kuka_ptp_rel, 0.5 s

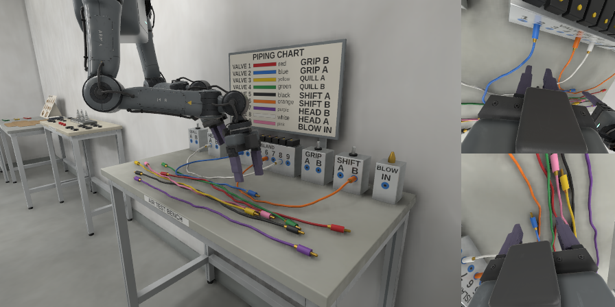R joints -11 9 0 100 25 -80 37, 385 -366 74, 13 -21 -97, -85 -52 0, 70. L joints 6 2 -66 93 46 -74 58, 352 -85 117, 37 -12 -92, 54 -78 32, 27. Torso joints 665. Base. Camera 215 -1103 344, 15 95 -26, 99 -16 -3

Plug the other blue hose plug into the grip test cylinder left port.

R: PTP_REL {A1 -0.35, A2 0.16, A3 -0.46, A4 0.39, A5 0.32, A6 -0.07, A7 0.22}
L: PTP_REL {A1 0.47, A2 -0.15, A3 -0.95, A4 -0.03, A5 0.87, A6 -0.44, A7 0.09}
